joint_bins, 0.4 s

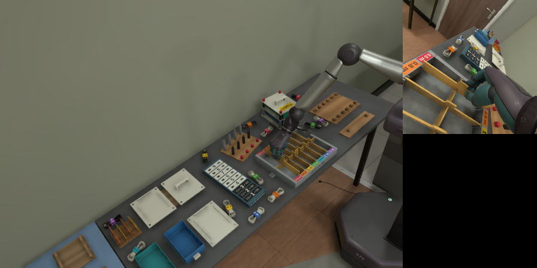R joints -21 76 29 74 44 17 -111, 461 471 69, 4 12 -99, -5 99 12, 0, tips 15 41 124, 25 53 125, 6 52 125, -10 43 57, -21 41 52. Torso joints 825. Base. Camera -277 1386 1298, 63 -41 -66, -63 -77 -12

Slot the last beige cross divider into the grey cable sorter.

125 133 122 119 131 138 131 0 128 128 128 128 128 128 128 127 127 127 128 127 128 128 127 128 128 128 128
